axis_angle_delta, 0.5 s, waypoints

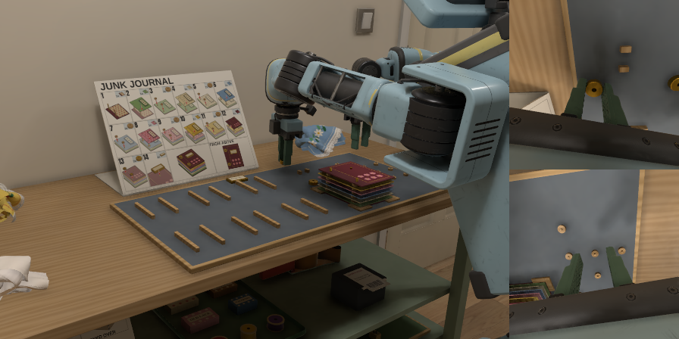R 572 -128 80, 0 0 -100, 11 -99 0, 36. L 652 85 47, 0 1 -100, -96 26 0, 24. Base. Camera -486 1040 514, 76 -57 -32, -59 -81 3

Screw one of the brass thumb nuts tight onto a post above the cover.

right position: 0.0 0.0 0.0
left position: -14.4 0.8 6.5; rotation: -0.14 0.00 0.99 3.1; gripper: 0.0
